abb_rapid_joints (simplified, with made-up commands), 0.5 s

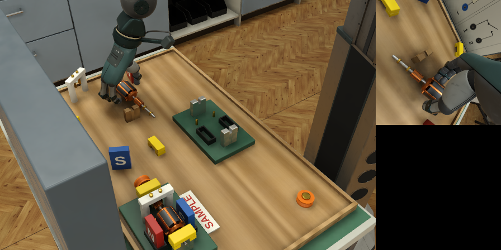R joints 0 75 87 -4 -33, 592 -6 45, -18 -33 -93, 84 44 -32, 50, tips 15 14 125, 21 79 126, 4 80 126. Torso joints 930. Base. Camera 630 792 665, -17 -71 -69, -97 24 -1
MoveAbsJ [0.0,75.3,87.1,-3.8,-33.5], v10, fine, tool0;
g_MoveTo 50.0;
Set_thumb [15.0,14.2,124.6];
Set_index [20.9,78.7,125.5];
Set_middle [3.9,79.7,125.9];
Set_torso [930.4];
Set_base [0.0,0.0,0.0];

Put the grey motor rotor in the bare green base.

MoveAbsJ [0.1,75.3,87.1,-3.9,-33.5], v10, fine, tool0;
g_MoveTo 20.8;
Set_thumb [15.1,22.9,124.6];
Set_index [20.8,70.2,125.6];
Set_middle [3.9,68.9,125.9];
Set_base [-0.2,0.0,0.0];
